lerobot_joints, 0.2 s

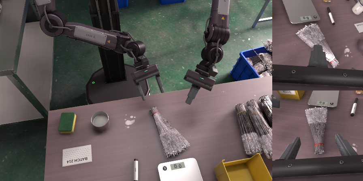R joints 28 -1 -89 69 37 -49 -137, 484 161 146, 77 22 -60, 27 -96 0, 80. L joints 44 65 -83 83 -8 13 -100, 561 296 172, 58 -51 -63, -45 -85 27, 0. Torso joints 865. Camera 952 25 931, -54 7 -84, 17 99 -2
{"right_j1.pos": 27.8, "right_j2.pos": -0.5, "right_j3.pos": -88.6, "right_j4.pos": 69.3, "right_j5.pos": 37.2, "right_j6.pos": -49.0, "right_j7.pos": -136.6, "right_grip.pos": 73, "left_j1.pos": 43.7, "left_j2.pos": 65.1, "left_j3.pos": -82.6, "left_j4.pos": 82.8, "left_j5.pos": -8.2, "left_j6.pos": 13.0, "left_j7.pos": -99.5, "left_grip.pos": 0, "t1.pos": 864.9}

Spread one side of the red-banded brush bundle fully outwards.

{"right_j1.pos": 28.0, "right_j2.pos": -0.2, "right_j3.pos": -88.6, "right_j4.pos": 70.5, "right_j5.pos": 37.5, "right_j6.pos": -49.8, "right_j7.pos": -137.1, "right_grip.pos": 73, "left_j1.pos": 43.8, "left_j2.pos": 65.8, "left_j3.pos": -82.3, "left_j4.pos": 83.7, "left_j5.pos": -8.7, "left_j6.pos": 12.6, "left_j7.pos": -99.4, "left_grip.pos": 0, "t1.pos": 839.8}
